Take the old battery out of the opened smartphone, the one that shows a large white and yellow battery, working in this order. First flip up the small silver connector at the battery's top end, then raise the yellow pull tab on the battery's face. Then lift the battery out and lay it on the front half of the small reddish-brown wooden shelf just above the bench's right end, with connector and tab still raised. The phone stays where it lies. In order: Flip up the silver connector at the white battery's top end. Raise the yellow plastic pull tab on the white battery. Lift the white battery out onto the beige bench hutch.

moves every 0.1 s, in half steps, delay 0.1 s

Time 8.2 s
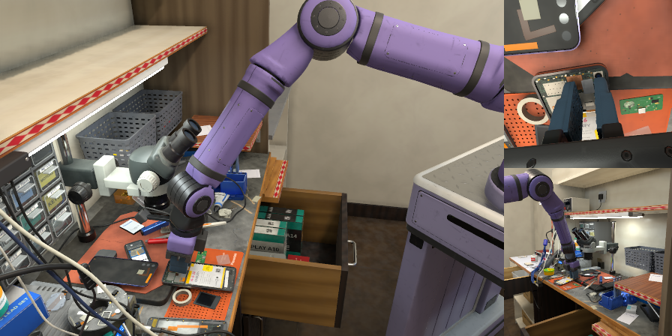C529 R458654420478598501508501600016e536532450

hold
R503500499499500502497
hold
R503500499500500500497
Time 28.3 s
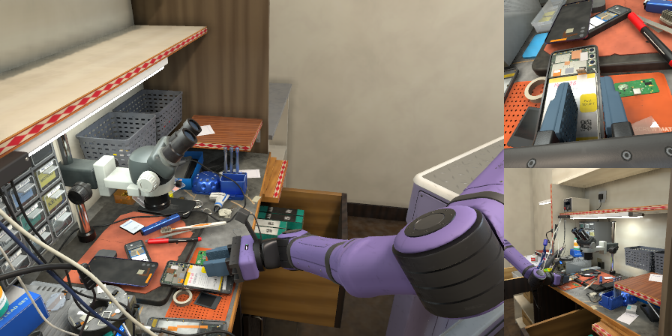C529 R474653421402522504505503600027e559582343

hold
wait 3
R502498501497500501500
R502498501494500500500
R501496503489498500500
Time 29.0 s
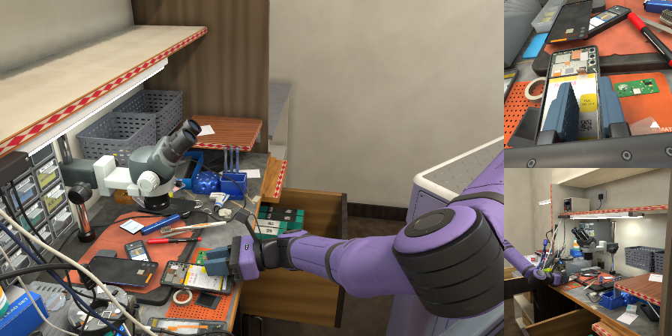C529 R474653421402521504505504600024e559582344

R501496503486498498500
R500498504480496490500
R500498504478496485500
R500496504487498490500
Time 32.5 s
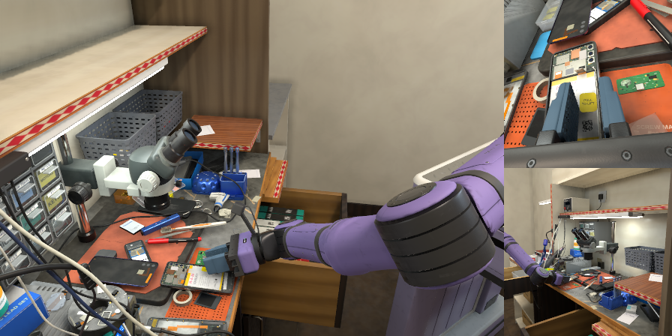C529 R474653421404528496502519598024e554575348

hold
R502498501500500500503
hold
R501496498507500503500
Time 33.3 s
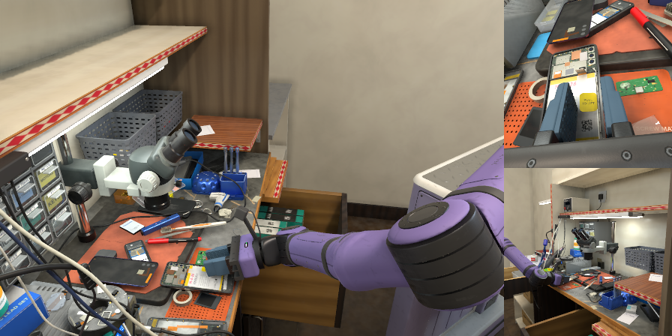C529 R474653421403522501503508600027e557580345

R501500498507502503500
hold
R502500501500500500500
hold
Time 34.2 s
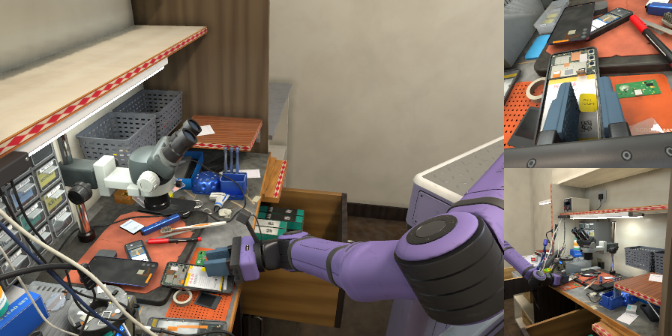C529 R474653421402519503504503600024e560584343

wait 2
R502500501496500498500
R502498501494500500500
R501498503488498497500
R501498503485498494500
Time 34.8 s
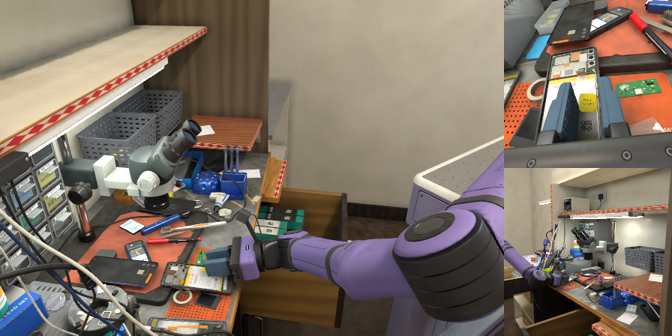C529 R474653421402520502504506600024e559583343

R500496504481496488500
R500496504479494483500
R500498504481494484500
R499498502483494484500
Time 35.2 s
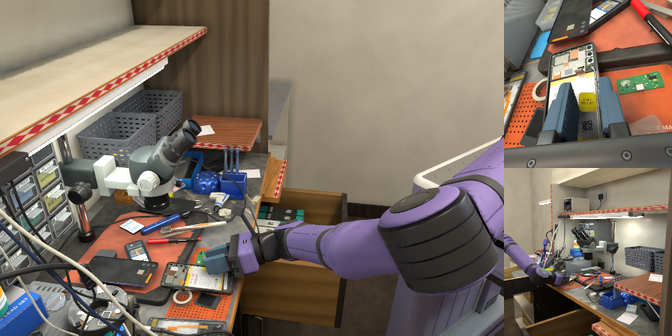C529 R474653421404529496502520598024e555577347

R498498504485494485500
R498498504486496486500
R500500504488496487500
R499500502486494488500
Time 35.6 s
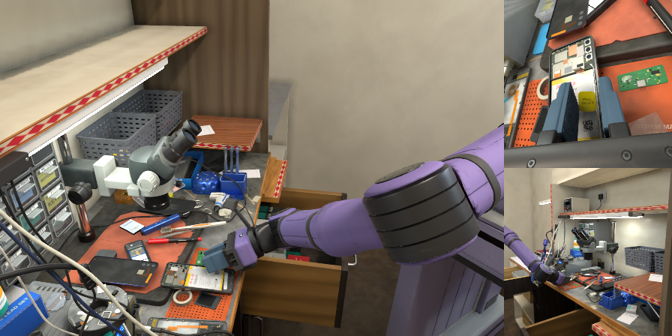C529 R473653422408537489500530596024e550570352

R498500504486492488500
R498498504486492488500
R498498504483492484500
R499500502482490482500
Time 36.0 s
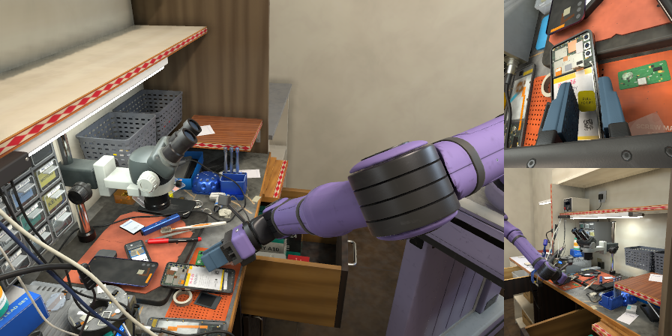C529 R473653422413544480499540592024e546566358

R501500503487492488500
hold
hold
hold
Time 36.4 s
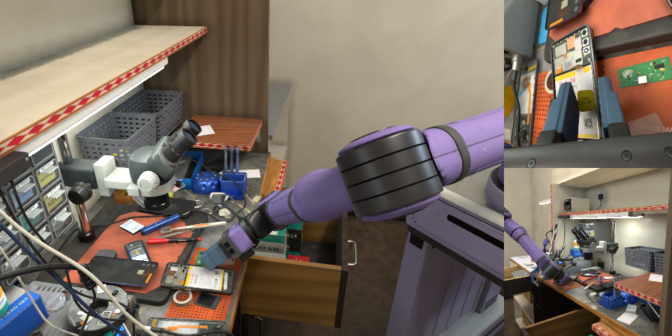C529 R473654422418549471498548588023e543563363

R502496501
hold
hold
R502498501500500500504
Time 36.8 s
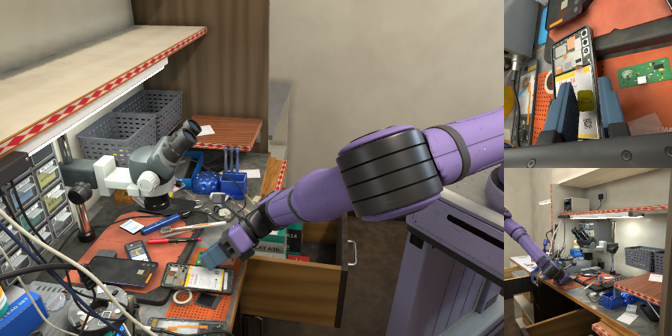C529 R473654422418549471498548588023e543563363

hold
hold
hold
R500496500503502499500
R497496501506504496500
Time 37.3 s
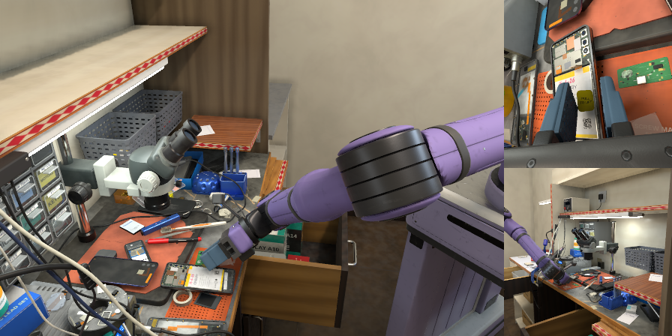C529 R473654423418549471498548588027e543563363

R497496503507504494500
R500494506507504494500
R501490507510504496500
R501490507517504496500
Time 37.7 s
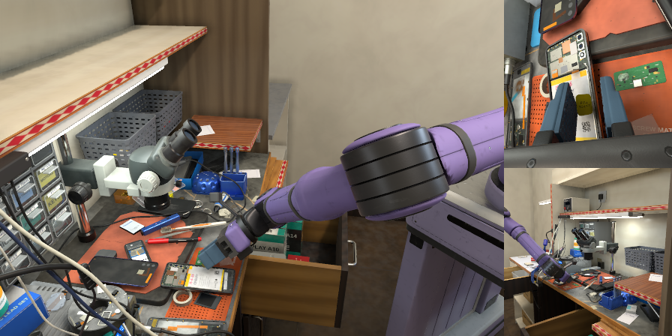C529 R472653424419554477503543590027e544561362

R501490507523504496500
R503488510529504497500
R500492504531504498500
R499498497533504498500
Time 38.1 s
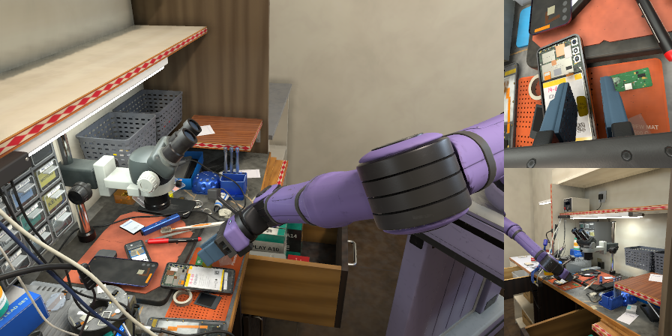C529 R472651425420559489506525597027e548562355

R498502488534504497500
R496504483531504498500
R497506486524504499500
R501502492513502499500
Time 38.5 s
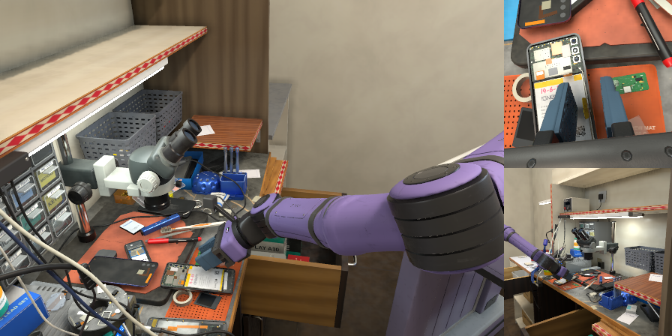C529 R471653423421561506509502600027e555567346

R503498499
hold
hold
hold
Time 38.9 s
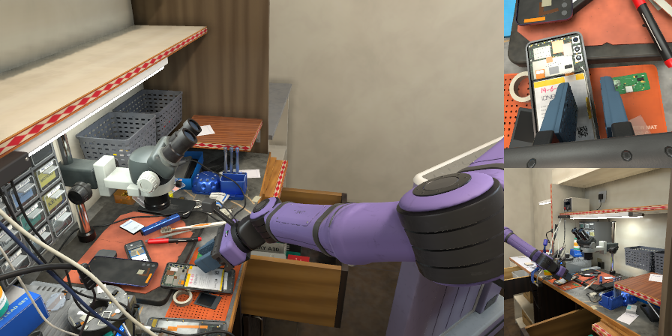C529 R471653422422562508509498600027e557569343

hold
R500500500
hold
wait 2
R503496499500496500481
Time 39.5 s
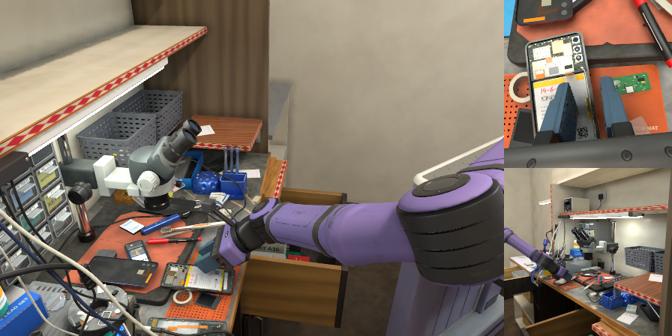C529 R471653422422562508510499600027e557569343

R503498499500492500500
hold
R500500500
R501502498
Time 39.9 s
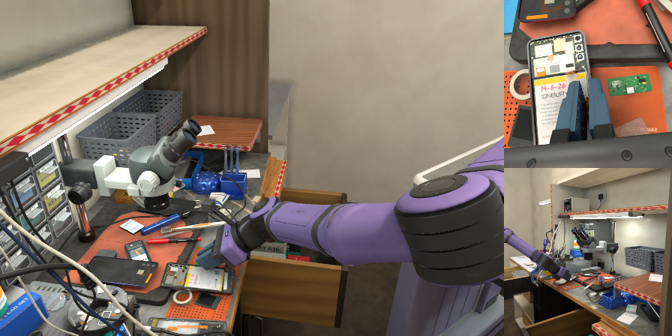C529 R471654422421562506506499600007e557570344

R502504501
hold
hold
R502502501501500498493
hold
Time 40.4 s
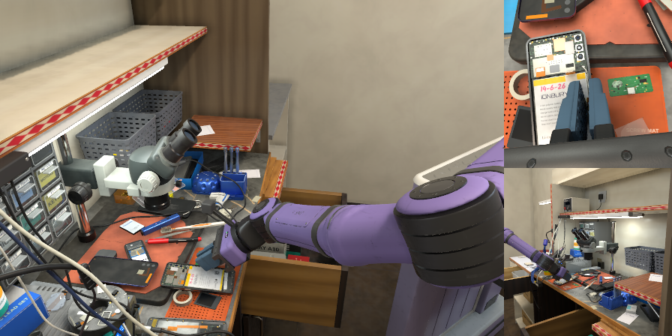C529 R471654422421561506506499600007e557570344

R502502501
hold
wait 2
R502500501488498502500
R503500503475496503500
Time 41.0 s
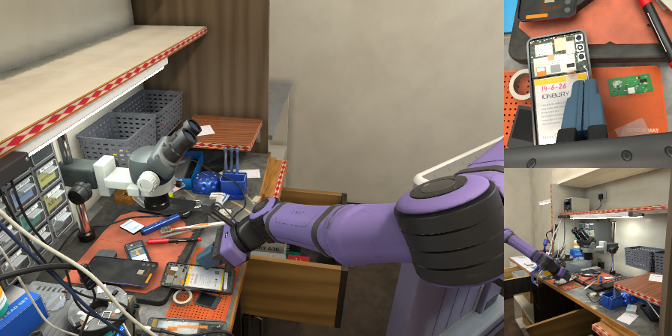C529 R471654422422562506506498600000e557570344

R502502505467496502500
R501502507464496503500
R502502505462496502500
R502502505462496502500
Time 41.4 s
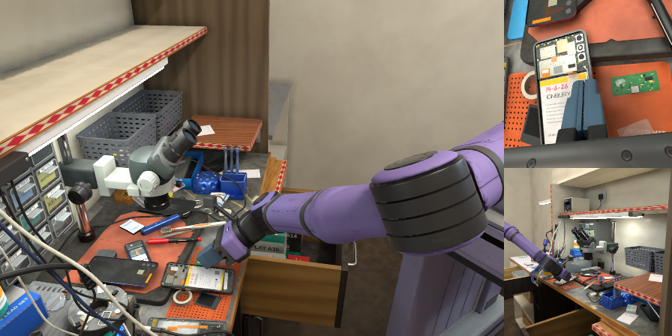C529 R471654423421560490503520598000e550565352

R502502505464496503500
R502502505469496502500
R502502505478496502500
R503502503487498501500
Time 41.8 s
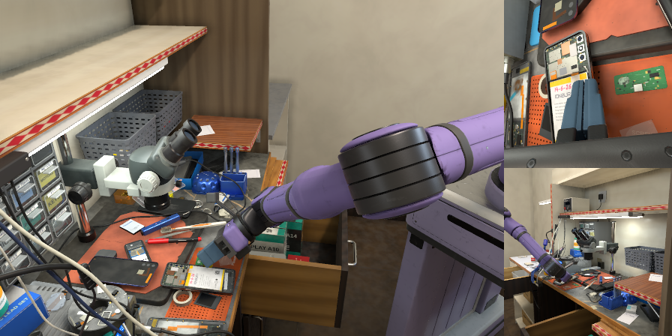C529 R471654424420554472500545589000e543561364

R502498501
R504492502
R504480500
R504470500
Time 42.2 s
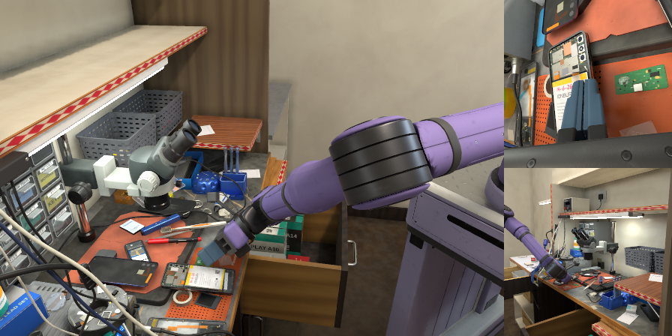C529 R471653424420552468499551586000e541561367

R504470500
R504476500
R504486500
hold
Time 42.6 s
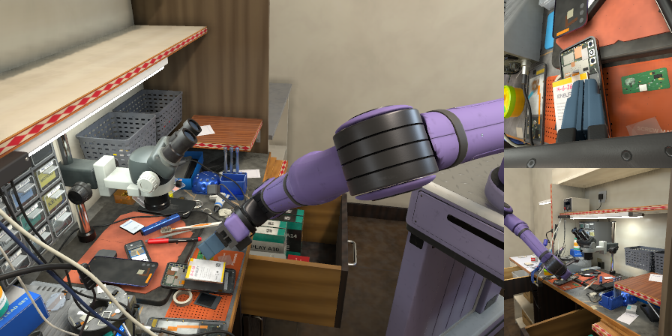C529 R471648424420552469499550586000e542557366

R502496501
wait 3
R514474503500504500500
R527450509498508499500
R540428523499514497500
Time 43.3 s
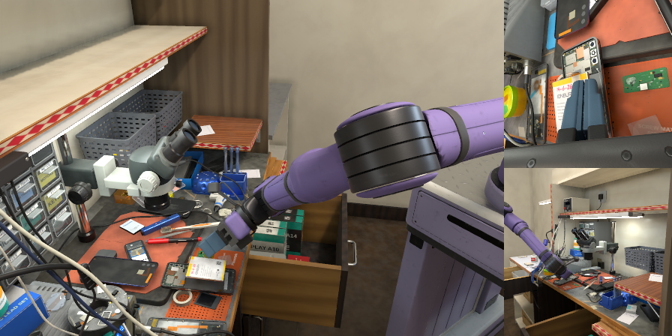C529 R472646424420552469500550586000e543555365

R551418538499518497500
R555422555499518497500
R555428572499518497500
R551440581499518497500
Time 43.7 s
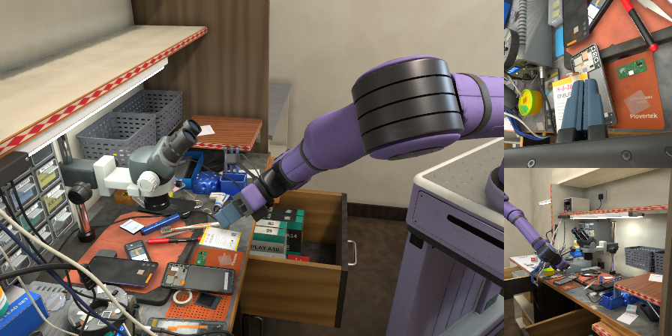C529 R482630432418553479511551585000e545540364

R549446591498518499500
R547454597498518499500
R543460600497518497500
R538468602497518497500
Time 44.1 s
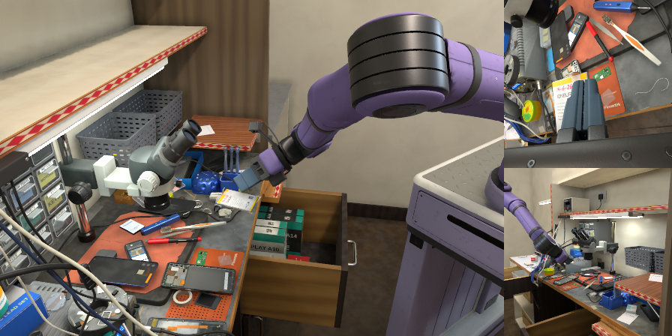C529 R492619451417554489523552582000e543531374

R536472608499518497500e478492564
R533476609499518497500e478500564
R531478610499520497500
R527482608499518497500
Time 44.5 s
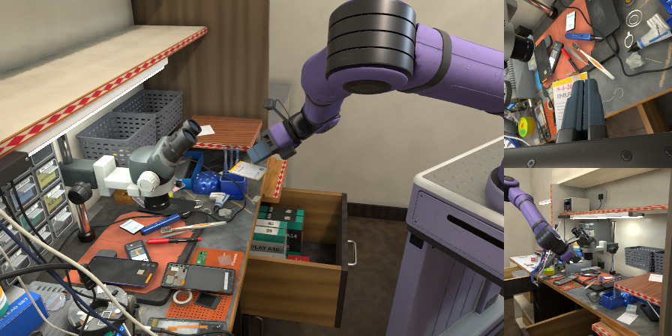C529 R500613475417556500535552578000e539528388

R524484611499518497500
R521488612499518497500
R517492611501518498500
R514494614501520498500e489518575
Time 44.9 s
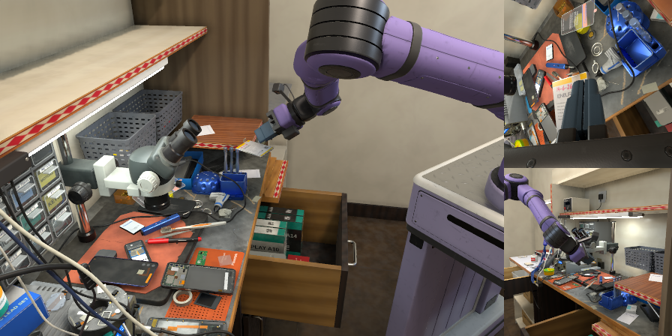C529 R504610499419558510546552572000e535528405

R512496613499520497500e491520576
R510498612498518499500e494518578
R507500611498518499500e497520576
R503500598499516497500
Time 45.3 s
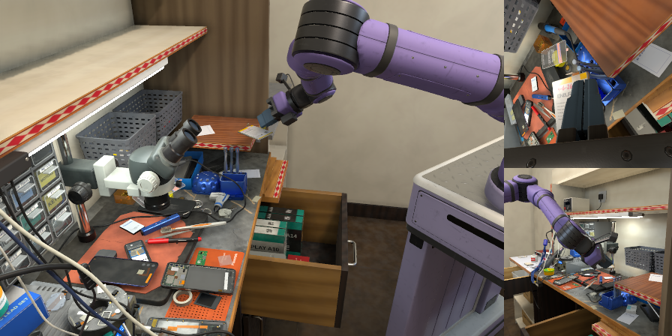C529 R506610524422560521557552564000e533532423

R500500580501514498500
R500500558500510500500
R500500537500508500500
R501498518
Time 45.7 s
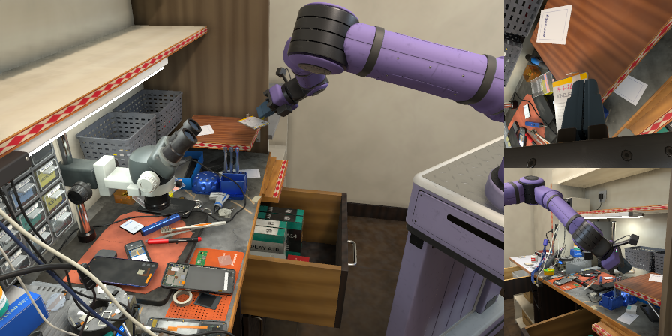C529 R505611542426561528564551558000e533535435

hold
hold
hold
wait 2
R502496496
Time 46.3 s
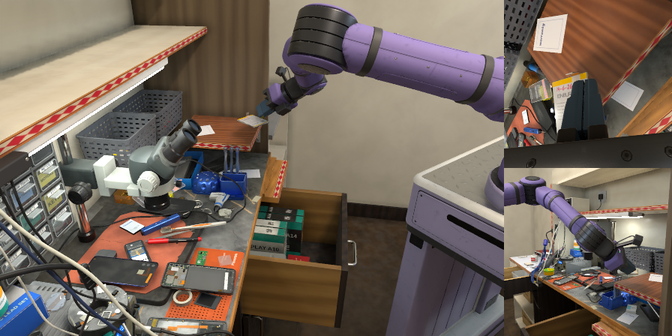C529 R505611544426561530565551556000e533536437

hold
hold
hold
R491500505
R476504512
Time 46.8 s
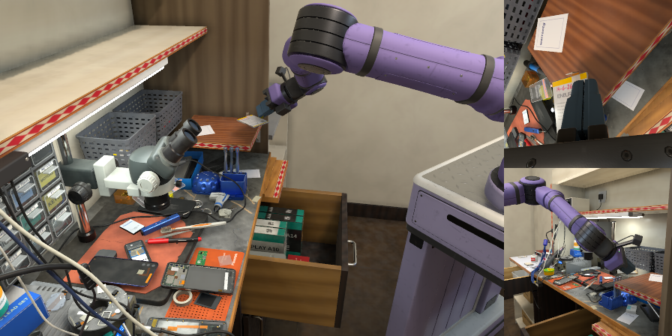C529 R505611544426561530565551556000e533535436

R463512517500502500500
R457518521
R459530522500502500500
R466536519500504500500e494542515
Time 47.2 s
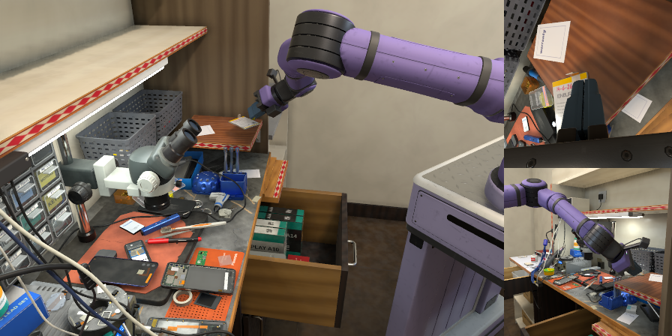C529 R497614547427561530565551556000e532539439

R479534509
R492526503
R499518502
R503516499
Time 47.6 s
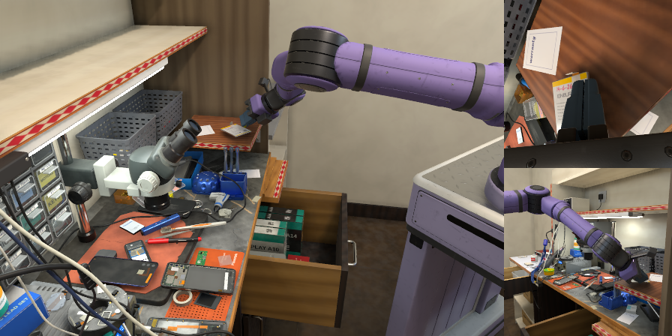C529 R492622550427561531566551555000e531546441

R504510500
R504506500
hold
hold
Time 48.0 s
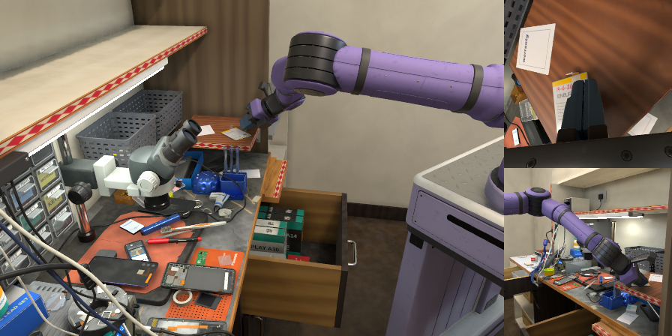C529 R492624550427561531566551555000e531548442

R503498499500500500514
R504494500
R514488497
R528482494
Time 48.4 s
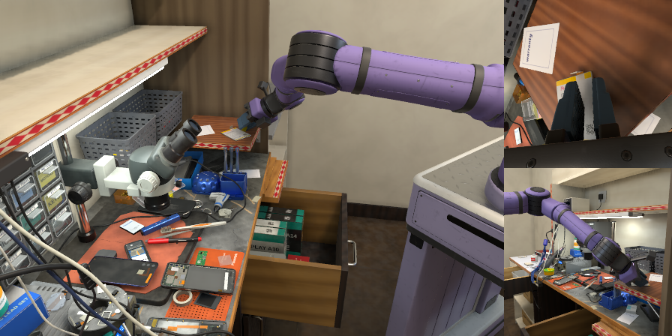C529 R491624550427561531566551555013e531547441

R537462485
R545446480
R550434479
R550426479e508446475
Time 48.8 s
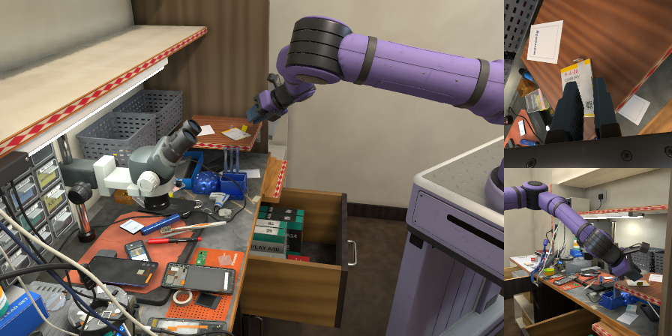C529 R498617547427561532566551555014e532541439

R539434484
R525448486
R515470495
hold
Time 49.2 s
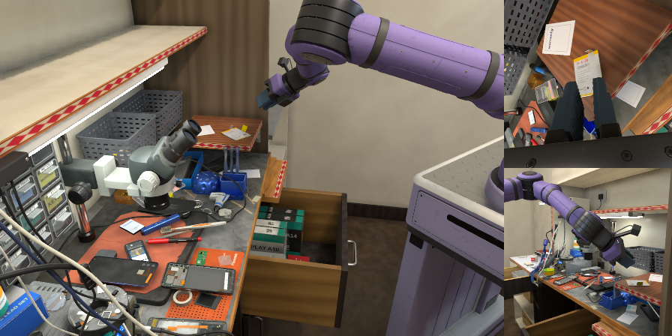C529 R506604544427561531566551555014e534530434

hold
hold
hold
hold
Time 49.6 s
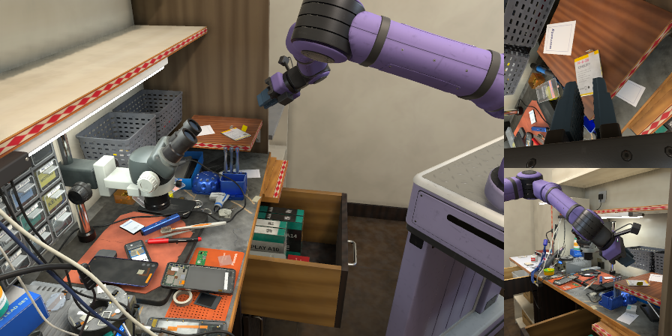C529 R507603544427561531566551555014e534529434

hold
hold
hold
hold
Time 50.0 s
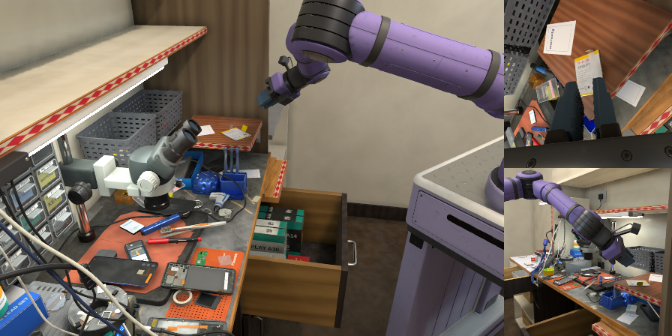C529 R507603544427561531566551555014e534529434

done
